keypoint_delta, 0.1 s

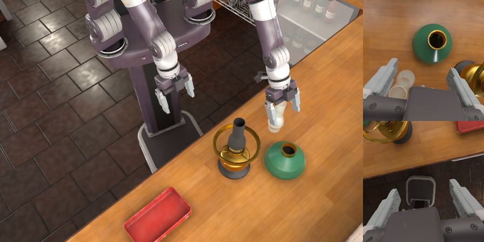R -73 842 665, 13 98 -15, -79 2 -61, 94. L 293 932 652, 23 91 -36, -84 0 -54, 94. Base. Camera 2021, -6 82 57, 100 7 0

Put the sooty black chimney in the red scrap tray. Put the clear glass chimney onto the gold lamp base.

R537494482514493492523495481 L495484543500505508494506516 B500500500
